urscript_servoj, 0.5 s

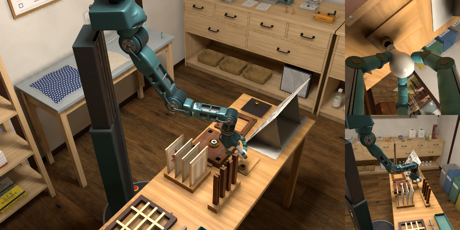R joints 15 25 63 -1 -94 -9, 567 -121 104, 55 -6 -83, 83 -10 55, 38, tips 0 -29 152, 22 13 152, -24 14 152. Torso joints 841. Base. Camera 342 -1400 1407, -6 77 -63, 100 4 -5
servoj([0.2681, 0.4330, 1.0994, -0.0092, -1.6478, -0.1507])
rq_move(189)
set_thumb([0.000, -0.029, 0.152])
set_index([0.022, 0.013, 0.152])
set_middle([-0.024, 0.014, 0.152])
set_torso([0.841])
set_base([0.000, 0.000, 0.0000])

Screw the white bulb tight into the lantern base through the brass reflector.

servoj([0.2883, 0.4299, 1.2128, -0.1265, -1.7727, -1.0690])
rq_move(214)
set_thumb([0.000, -0.017, 0.148])
set_index([0.007, 0.004, 0.145])
set_middle([-0.009, 0.005, 0.146])
set_base([0.000, 0.000, 0.0003])
